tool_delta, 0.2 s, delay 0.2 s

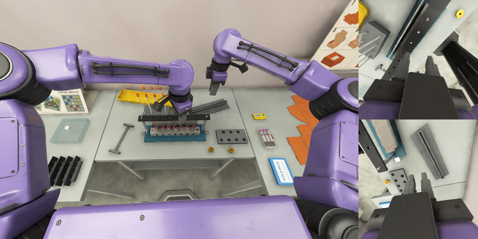R 156 429 444, 0 100 -1, 3 1 100, 16. L 2 446 308, 0 100 0, 46 0 -89, 38. Base. Head -3 56. Camera 647, 0 83 55, 100 0 0

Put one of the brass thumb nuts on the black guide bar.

R498495497499500500500 L499505497501500500500 B500500500 E500500
